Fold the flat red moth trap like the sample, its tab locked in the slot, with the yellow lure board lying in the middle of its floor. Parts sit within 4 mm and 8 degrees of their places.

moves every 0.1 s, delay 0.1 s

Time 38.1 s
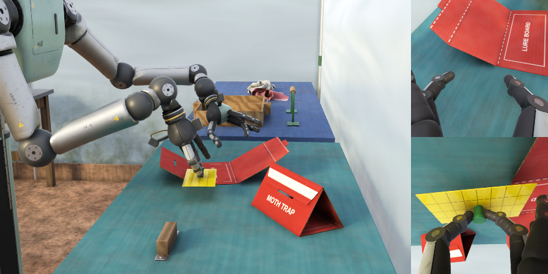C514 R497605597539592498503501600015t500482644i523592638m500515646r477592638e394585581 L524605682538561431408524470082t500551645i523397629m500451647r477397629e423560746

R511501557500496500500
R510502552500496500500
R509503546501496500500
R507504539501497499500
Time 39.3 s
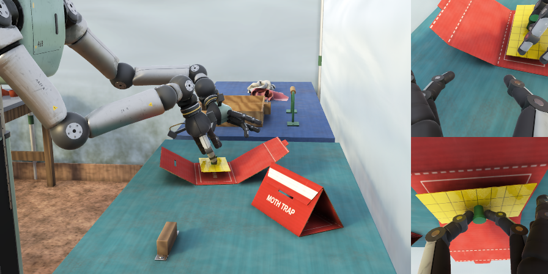C514 R506610640539592502494500600015t500482644i523592638m500515646r477592638e412576589 L524605682538561431408524470082t500551645i523397629m500451647r477397629e423560746

R499504498502500500500
R499508497503500499500
R498510497503500499500
R499509498
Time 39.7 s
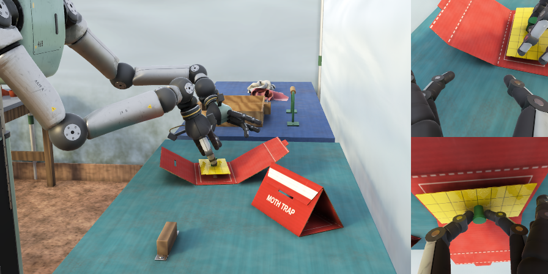C514 R506612640539592504494498600015t500482644i523592638m500515646r477592638e411576588 L524605683538561431408524470082t500551645i523397629m500451647r477397629e423560746

R499508499501500500500
R499506499
R499504499
hold
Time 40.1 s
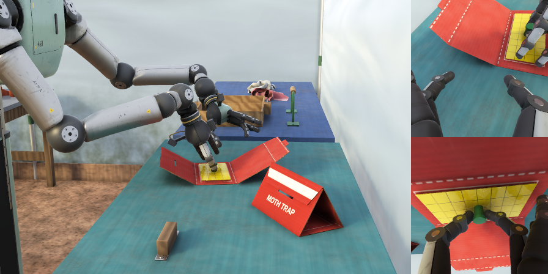C514 R506616639539592506494496600015t500482644i523592638m500515646r477592638e410577587 L524605682538561431408524470082t500551645i523397629m500451647r477397629e423560746

hold
Rm500497499
Rt500501500m500499500
Rt500499500m500501500
hold
Rt500499500m500501500
Rt500498500m500501500
Rt500496500m500503500
Rt500493500i500503497m500508500r500503497
Rt500492500i500507495m500510500r500507495
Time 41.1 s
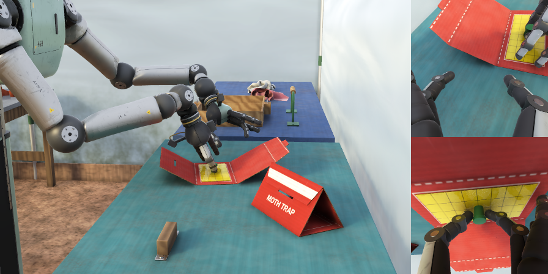C514 R506616639539592506494496600019t500480644i523592638m500517646r477592638e410577587 L524605682538561431408524470082t500551645i523397629m500451647r477397629e423560746

Ri500509493r500509493
Ri500507494r500507494
Ri500504497r500504497
Ri500504496r500504496
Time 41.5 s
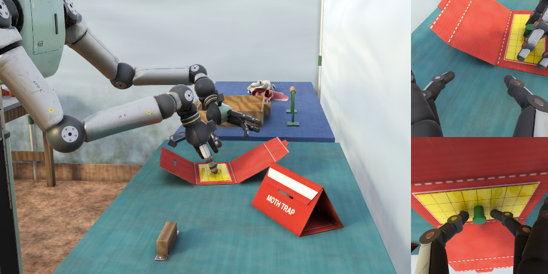C514 R506616639539592506494496600036t500473645i523599632m500526646r477599632e410577587 L524605682538561431408524470082t500551645i523397629m500451647r477397629e423560746

Ri500504496r500504496e504497499
Ri500502498r500502498e508495496
Re511494495
Re513493495
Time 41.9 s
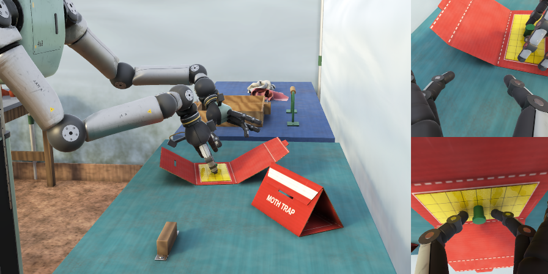C514 R506616639540592506494496600037t500472645i523602629m500527646r477602629e411576586 L524605683538561431408524470082t500551645i523397629m500451647r477397629e423560746

Re514491495
Re515490495
Re516488494
Re518487493
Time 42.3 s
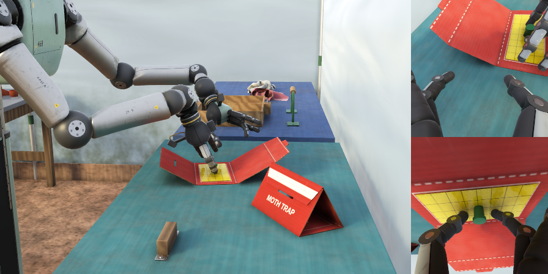C514 R506616639540592506494496600037t500472645i523603629m500527646r477603629e416573583 L524605682538561431408524470082t500551645i523397629m500451647r477397629e423560746

Re519485492
Re519484492
Re520482491
Re521480489
